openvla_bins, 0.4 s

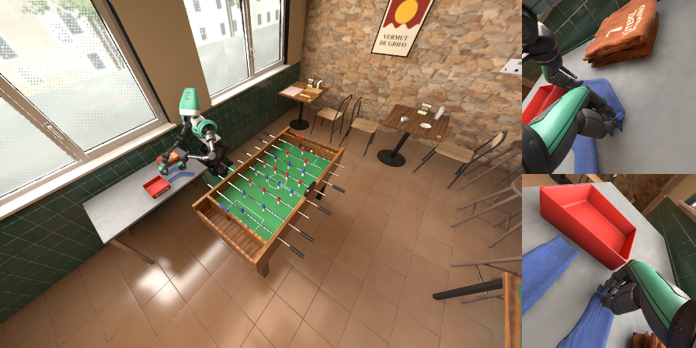R -1087 0 1996, 5 67 74, -61 61 -51, 6, tips 15 34 124, 21 54 126, 4 55 125, -12 56 122, -28 58 109. L -905 -74 2049, 4 66 75, 100 1 -6, 1, tips 14 -37 124, 21 -52 125, 4 -54 125, -12 -56 122, -28 -58 109. Base. Camera 1436, -6 -67 -74

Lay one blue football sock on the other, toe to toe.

130 127 129 128 128 128 0 128 132 128 128 125 127 128 123 128 128 123 128 128 123 128 125 128 128 128 128 128 0 129 129 128 128 130 127 128 132 128 128 133 128 129 133 128 128 128 128
